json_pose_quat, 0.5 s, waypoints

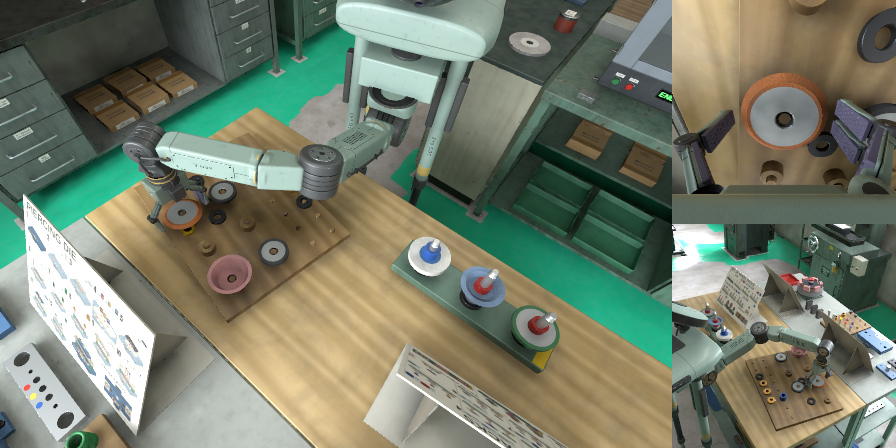R 672 -411 46, 0 0 -100, -95 31 0, 116. Base. Camera 1059 138 835, -54 -17 -82, -37 93 5
{"arm": {"position": [0.672, -0.411, 0.046], "rotation": [0.000, -0.588, 0.809, 0.000], "gripper": 0.116}, "base": [0.000, 0.000, 0.000]}

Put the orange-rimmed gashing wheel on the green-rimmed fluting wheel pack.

{"arm": {"position": [0.672, -0.411, 0.047], "gripper": 0.086}}
